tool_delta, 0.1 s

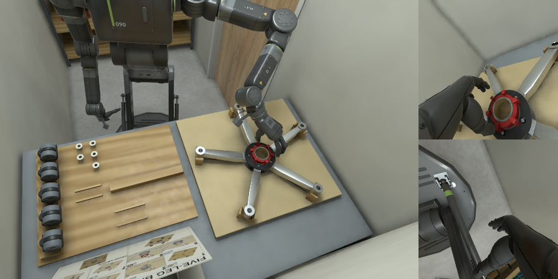R -431 1288 969, 50 54 68, -69 72 -7, 96, tips 15 -12 123, 21 106 124, 4 106 125, -12 107 122, -28 104 102. L 315 839 522, 16 98 -12, -80 21 57, 79, tips 0 -2 123, 24 -96 126, 7 -96 125, -10 -40 66, -21 -39 59. Base. Camera 1776, 9 84 54, 99 -11 0

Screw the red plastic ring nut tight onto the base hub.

R500500500500500500500t500500500i500500500m500500500r500500500l500500500 L498496486500500501501t505501501i500500500m500500500r500500500l500500500
